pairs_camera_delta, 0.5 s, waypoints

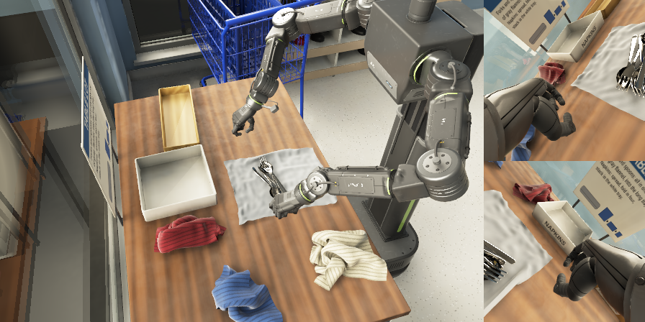R 6 -99 1445, 3 68 74, -90 34 -28, 8, tips 14 25 91, 15 54 92, 5 37 62, -9 34 55, -18 33 50. L 129 159 1210, 3 68 74, 99 5 -9, 9, tips 15 -24 90, 15 -55 91, 5 -37 62, -8 -34 56, -18 -33 50. Base. Camera 1906, -3 -67 -74

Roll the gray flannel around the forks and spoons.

R: position x=-2 y=-3 z=+1 rotation rx=+0.1 ry=+0.0 rz=+0.0 grip=+14 thumb thumb_x=+0 thumb_y=-12 thumb_z=+11 index index_x=-1 index_y=+15 index_z=+12 middle middle_x=-1 middle_y=+1 middle_z=+18 ring ring_x=+0 ring_y=-2 ring_z=+10 little little_x=+1 little_y=-2 little_z=+5 | L: position x=+0 y=+0 z=+0 grip=+1 thumb thumb_x=+0 thumb_y=+0 thumb_z=+0 index index_x=+0 index_y=+0 index_z=+0 middle middle_x=+0 middle_y=+0 middle_z=+1 ring ring_x=+0 ring_y=+0 ring_z=+0 little little_x=+0 little_y=+0 little_z=+0 | base forward=+0 left=+0 turn_left=+0.0
